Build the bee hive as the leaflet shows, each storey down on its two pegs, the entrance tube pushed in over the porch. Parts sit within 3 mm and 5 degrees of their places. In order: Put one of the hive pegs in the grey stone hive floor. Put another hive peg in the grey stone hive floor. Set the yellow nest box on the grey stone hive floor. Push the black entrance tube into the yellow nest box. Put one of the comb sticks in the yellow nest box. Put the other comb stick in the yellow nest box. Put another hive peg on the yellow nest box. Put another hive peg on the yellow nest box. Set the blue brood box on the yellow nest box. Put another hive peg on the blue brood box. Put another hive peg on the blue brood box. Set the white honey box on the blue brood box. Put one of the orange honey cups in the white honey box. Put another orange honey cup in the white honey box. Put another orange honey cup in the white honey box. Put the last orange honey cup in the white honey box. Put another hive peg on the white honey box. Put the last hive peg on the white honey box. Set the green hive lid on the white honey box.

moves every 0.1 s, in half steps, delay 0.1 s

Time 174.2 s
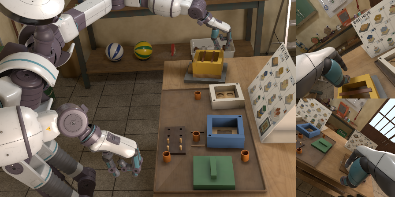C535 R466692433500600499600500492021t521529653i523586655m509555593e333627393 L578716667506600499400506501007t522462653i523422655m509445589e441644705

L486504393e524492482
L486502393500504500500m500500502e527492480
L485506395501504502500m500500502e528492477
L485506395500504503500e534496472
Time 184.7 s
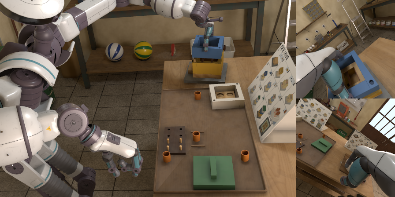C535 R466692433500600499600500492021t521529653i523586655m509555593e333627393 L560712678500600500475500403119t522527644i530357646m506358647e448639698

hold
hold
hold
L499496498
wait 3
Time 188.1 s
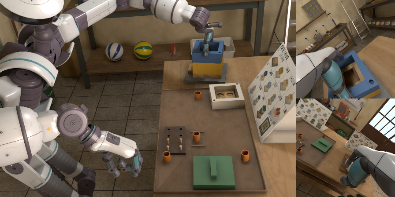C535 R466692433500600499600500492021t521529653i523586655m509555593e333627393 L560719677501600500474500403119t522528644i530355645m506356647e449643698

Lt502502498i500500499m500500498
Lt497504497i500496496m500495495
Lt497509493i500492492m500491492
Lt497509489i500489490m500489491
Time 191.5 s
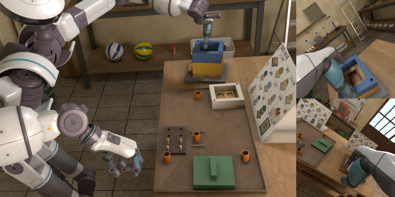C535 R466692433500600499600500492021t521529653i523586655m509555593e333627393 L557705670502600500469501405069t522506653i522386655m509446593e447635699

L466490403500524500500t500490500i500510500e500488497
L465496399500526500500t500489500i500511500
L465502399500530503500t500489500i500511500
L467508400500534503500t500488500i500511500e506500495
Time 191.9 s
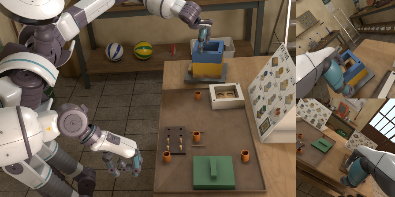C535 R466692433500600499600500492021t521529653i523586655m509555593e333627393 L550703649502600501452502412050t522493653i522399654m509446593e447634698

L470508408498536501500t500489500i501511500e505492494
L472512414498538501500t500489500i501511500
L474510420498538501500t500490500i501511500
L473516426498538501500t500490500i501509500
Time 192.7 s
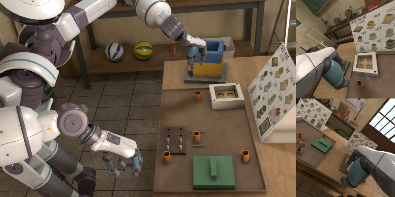C535 R466692433500600499600500492021t521529653i523586655m509555593e333627393 L538708614501600501413501451015t522468653i523419655m509446593e450634696

L479514438498536501500t500499500i500501500m499500500e506506495
L479516438497536500500t500498501m500500501e506508495
L479516438497538500500t499499501m500500501e506508495
L479516438500538500500t500496499i500503499e510506493
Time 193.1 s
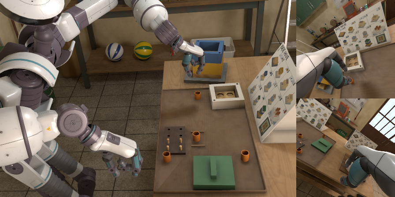C535 R466692433500600499600500492021t521529653i523586655m509555593e333627393 L533712600501600500403501477012t522466653i523422654m508446593e452635694

L479516438500536500500t501486496i502514496m500500496e513510491
L480518435498536501500t500500501i500499500m500499500e515512489
L478522432498538501500t500495500i500502500m500500499e518510484
L478520429497538500500t499506502i498490502m500500502e520508480
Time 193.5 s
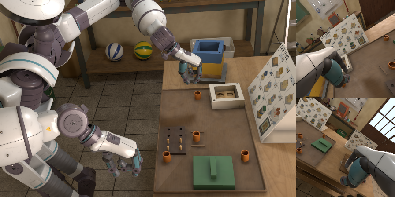C535 R466692433500600499600500492021t521529653i523586655m509555593e333627393 L528716586500600501400500505003t522460652i524427653m508445591e456637691

L477522425498536501500e525508477
L475524419498536501500i499495501e530508470
L473528413498538501500e536510461
L471532407498536501500e542512452
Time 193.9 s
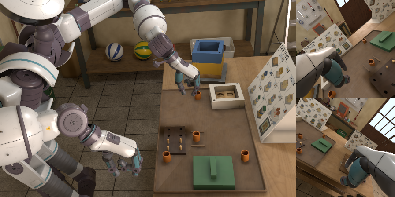C535 R466692433500600499600500492021t521529653i523586655m509555593e333627393 L522721569500600501406500533009t521463653i523421654m509445593e463638684

L469532404498532501500e544516448
L469534404498530501500e545520442
L468538402497526500500e548524433
L469540411499522498500
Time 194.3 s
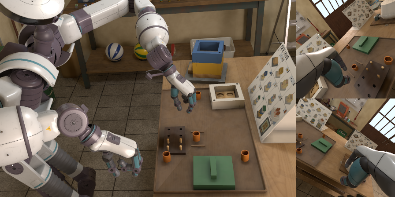C535 R466692433500600499600500492021t521529653i523586655m509555593e333627393 L516728548500600501416499555010t521463653i523421655m509445593e473642670

L475544429500518500500
L485540452498512501500
L492538479497506500500
L499528496
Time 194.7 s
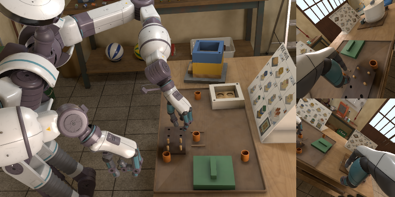C535 R466692433500600499600500492021t521529653i523586655m509555593e333627393 L511737534500600501423499564010t521463653i523421655m509445593e479648661

Le500504500
L501502502500500500500
hold
hold
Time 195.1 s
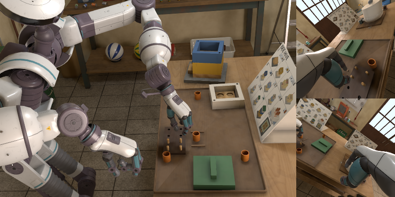C535 R466692433500600499600500492021t521529653i523586655m509555593e333627393 L511739534500600500423500564010t521463653i523421655m509445593e479649661

L500500500
hold
hold
L502518499
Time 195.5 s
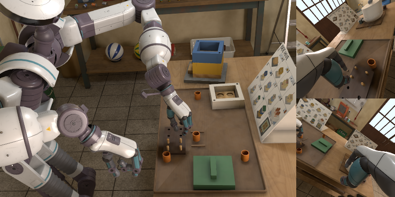C535 R466692433500600499600500492021t521529653i523586655m509555593e333627393 L511739534500600500423500564010t521463653i523421655m509445593e479649661

L502538499498500501500
L502548499
L503544500
L500534500
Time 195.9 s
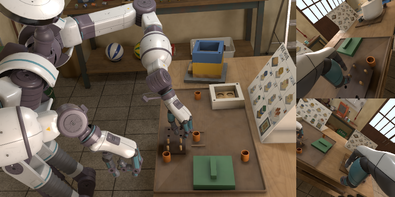C535 R466692433500600499600500492021t521529653i523586655m509555593e333627393 L511747534499600500424500564010t521463653i523421655m509445593e479656661

L500522500e502510496
hold
hold
hold
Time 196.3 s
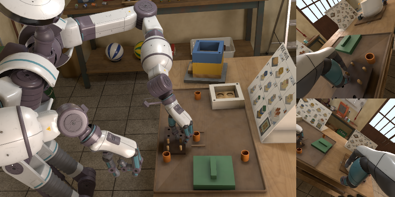C535 R466692433500600499600500492021t521529653i523586655m509555593e333627393 L511751534500600500423500564010t521463653i523421655m509445593e480657660

Lt500497500i500503500
Lt500495500i500504500
hold
Lt500496500i500504500
Lt500496500i501504500
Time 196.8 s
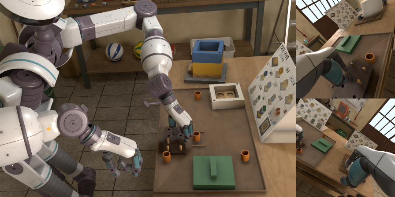C535 R466692433500600499600500492021t521529653i523586655m509555593e333627393 L511751534500600500423500564003t521459653i524424655m509445593e480657660

Li501504500
Lt500496500i501505500
Lt500496500
Lt500498499i500502499
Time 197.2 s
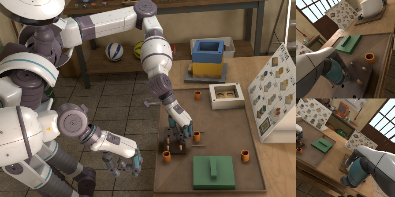C535 R466692433500600499600500492021t521529653i523586655m509555593e333627393 L511751534500600500423500564000t521456653i525428655m509445593e480657660

Lt501494498i501505498m500500497
L500502500t501491496i501509496m500501496
Lt501491497
Lt501491497i501510497m500500496
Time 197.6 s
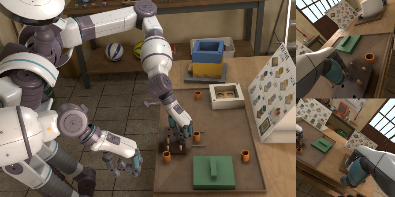C535 R466692433500600499600500492021t521529653i523586655m509555593e333627393 L511751534500600500423500564000t521455653i524429654m509446590e480657660

Lm500500496
Lm500500496
Lm500500496
hold
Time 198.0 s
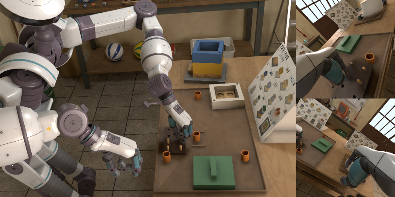C535 R466692433500600499600500492021t521529653i523586655m509555593e333627393 L511751534500600500423500564000t521455652i524430655m509446585e480657660

L500490500m500500496
L498472501
L505458514m500499497
L518454534500498500500
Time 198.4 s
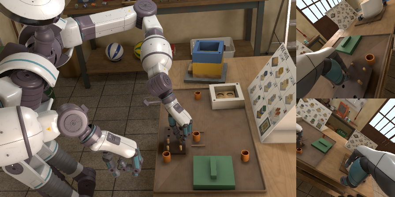C535 R466692433500600499600500492021t521529653i523586655m509555593e333627393 L511747534500600499424500565000t521455652i524430655m509446581e479654662

L529454556500496500500e474456546
L537454577500494500500e464454556
L542456588501492502500e457460564
L545460591500490503500e455466563
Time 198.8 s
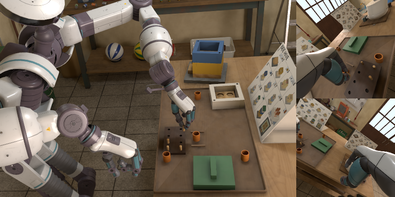C535 R466692433500600500600500492021t521529653i523586655m509555593e333627393 L518737548500600500421501562000t521455652i524430655m509445580e471645674

L545464591498490501500e454468559
L546462593500490500500
L547460592502488499500
L546462593503486500500e458478544
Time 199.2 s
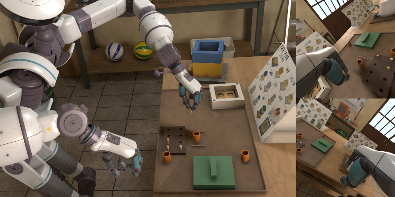C535 R466692433500600500600500492021t521529653i523586655m509555593e333627393 L528729568500600499417501555000t521455652i524430655m509445580e461640686

L546464593501484502500e458478541
L547464592500482500500e458480538
L546464593500482500500e460484534
L546462593502482499500e466488528
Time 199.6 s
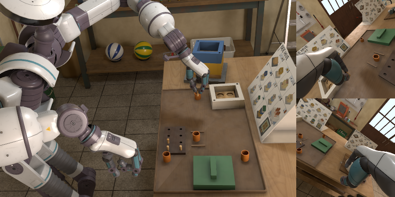C535 R466692433500600500600500492021t521529653i523586655m509555593e333627393 L538721588500600499410500544000t521455652i524430655m509445580e452636695

L546466593503484500500e467490526
L547464592500484500500e471488521
L547466592500482500500
L547468595502484499500
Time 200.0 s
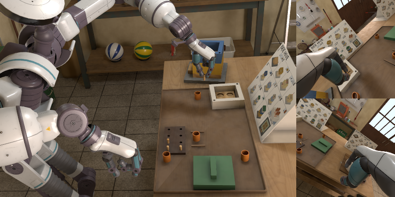C535 R466692433500600500600500492021t521529653i523586655m509555593e333627393 L549713609500600499405500533000t521455652i524430655m509445580e445634700

L547466595502486499500
L547468595502486499500e483490510
L547470595501488502500
L547470595500490500500
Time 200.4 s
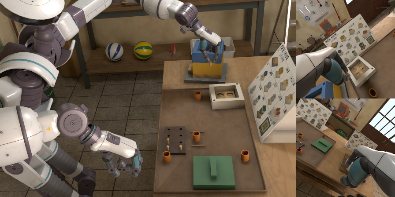C535 R466691433500600499600500492021t521529653i523586655m509555593e333627393 L559705630500600499402500522000t521455652i524430655m509445580e441633703

L544480594502492499500
L547478595502492499500e495500504
L543490585502492499500e502500499
L531506566e506506498
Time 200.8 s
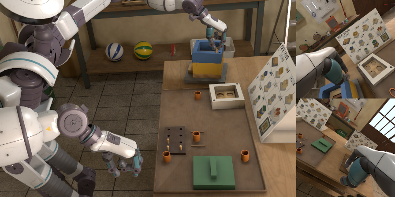C535 R466692433500600499600500492021t521529653i523586655m509555593e333627393 L569701650500600499401500516000t521455652i524430655m509445580e440634704

L521514542502498499500e506508498
L509530518
L504524505
L500512500500498500500
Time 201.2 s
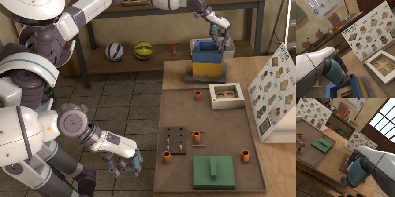C535 R466692433500600499600500492021t521529653i523586655m509555593e333627393 L573705658500600500401500515000t521455652i524430655m509445580e441636704

hold
hold
hold
hold
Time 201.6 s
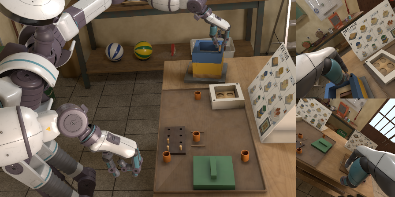C535 R466692433500600499600500492021t521529653i523586655m509555593e333627393 L573706658500600499401500514000t521455652i524430655m509445580e441636704

L500502500
L500502500500500497500
L498502501499500496500
L498502501498500497500
L497504500498500497500
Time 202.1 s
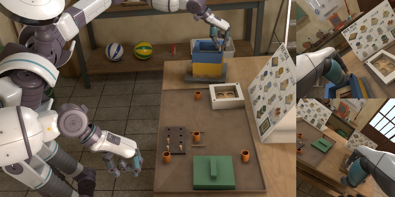C535 R466692433500600499600500492021t521529653i523586655m509555593e333627393 L573706658502600499401502514000t521455652i524430655m509445580e440637704

L499504498498500497500
L499504498498500497500
L500502500498500497500
L498502501499500496500
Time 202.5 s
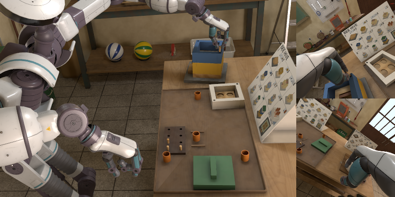C535 R466692433500600499600500492021t521529653i523586655m509555593e333627393 L573707658504600497401504514000t521455652i524430655m509445580e439638705

L498502501499500496500
L498502501498500497500
L498502501498500497500
L498504501
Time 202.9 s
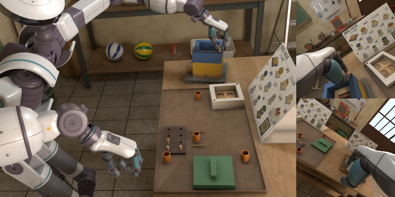C535 R466692433500600499600500492021t521529653i523586655m509555593e333627393 L572707658507600496401507514000t521455652i524430655m509445580e437639707

L499508498
L500510497
L500510500
L500510500
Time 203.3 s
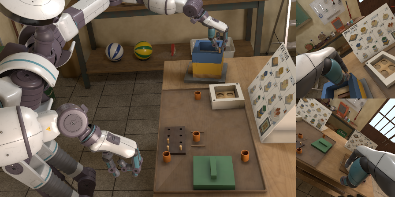C535 R466692433500600499600500492021t521529653i523586655m509555593e333627393 L572709658507600496401508514000t521455652i524430655m509445580e437640707

L500512500
L500512500
L500510500
L500508500
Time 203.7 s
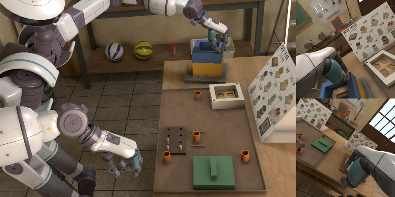C535 R466692433500600499600500492021t521529653i523586655m509555593e333627393 L572711658507600496401508514000t521455652i524430655m509445580e437641707

hold
hold
Lt501496499i501505498
Lt500501500i500501500
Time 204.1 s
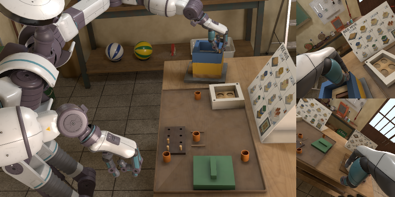C535 R466692433500600499600500492021t521529653i523586655m509555593e333627393 L572712658507600496401508514000t521455652i524430655m509445580e437641707

Li500499500
Lt500501500
Lt500502500i500500499
Li500499499
Lt500505501i499497500
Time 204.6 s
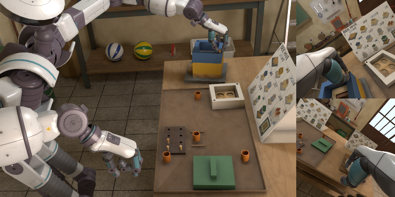C535 R466692433500600499600500492021t521529653i523586655m509555593e333627393 L572712658507600496401508514000t521455652i524427655m509445580e437641707

Lt500506501i499496500
Lt500507501i499498500
Li500499500
L500492500t500506500
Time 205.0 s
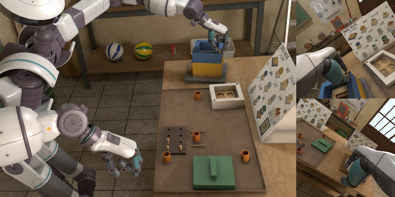C535 R466692433500600499600500492021t521529653i523586655m509555593e333627393 L572712658507600496401508514003t521458652i524424654m509445580e437641707

L500476500e497486500
L496460495t500504500i499497500m500501505e491480502
L492456486502502499500t500501501m500500506e496484501
L481468467502504499500m500500505e494484502
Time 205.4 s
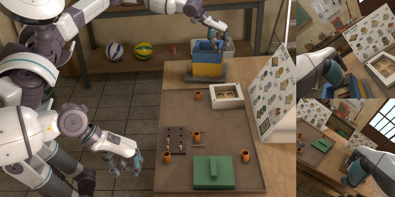C535 R466691433500600499600500492021t521529653i523586655m509555593e333627393 L572705657508600496401508514009t521464652i523423655m509446582e436637707

L466486443500504500500i500499500m500502505e491488504
L456494423500506500500m500502505e492490503
L449508413501508502500m500501505e496492501
L447516410500508503500e502498499
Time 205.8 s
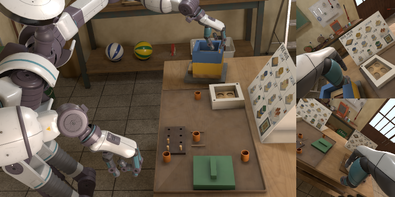C535 R466692433500600499600500492021t521529653i523586655m509555593e333627393 L564703644508600497402508518009t521464653i523421655m509447589e435635707

L447516410500510503500m500499502e505498496
L444526410501512504500m500499502e508504497
L448514409501512502500m500499502e513494491
L445524411501514502500e518498487
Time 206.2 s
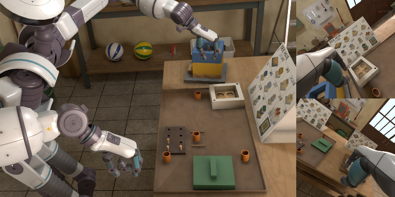C535 R466692433500600499600500492021t521529653i523586655m509555593e333627393 L552707624506600497403507525010t521464653i523421655m509446592e437635706

L449518411501516502500e519496486
L445530411501516504500e525504484
L447526410500518503500e525504484
L446524413500518503500e529502479
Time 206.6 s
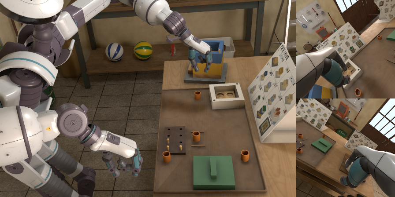C535 R466692433500600499600500492021t521529653i523586655m509555593e333627393 L540712604505600498407505536010t521464653i523421655m509446593e442636703

L449518411501518502500e532498476
L445528411502518503500e541506468
L448526412502518503500e541504468
L449524413500516503500e543504461
